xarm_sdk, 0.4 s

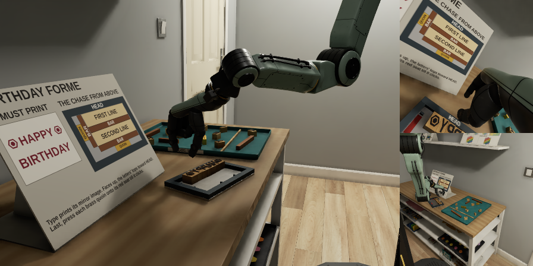R 454 441 77, 13 -1 -99, 99 -8 13, 18, tips 19 30 148, 20 83 150, 8 51 89, -13 48 80. Base. Camera -54 1205 349, 50 -83 -24, -86 -51 0
arm.set_servo_cartesian([454.1, 440.7, 77.2, 172.7, 0.1, 85.6])
arm.set_gripper_position(136)
arm.move_thumb(19.2, 29.6, 148.4)
arm.move_index(20.2, 82.9, 150.4)
arm.move_middle(7.8, 51.5, 88.6)
arm.move_ring(-13.4, 48.3, 79.5)
base.move(0.0, 0.0, 0.0)

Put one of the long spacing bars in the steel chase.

arm.set_servo_cartesian([527.9, 376.7, 79.9, 173.5, 0.0, 88.5])
arm.set_gripper_position(133)
arm.move_thumb(19.0, 29.7, 148.4)
arm.move_index(19.3, 82.5, 150.4)
arm.move_middle(7.9, 52.2, 89.0)
arm.move_ring(-13.3, 48.4, 78.9)
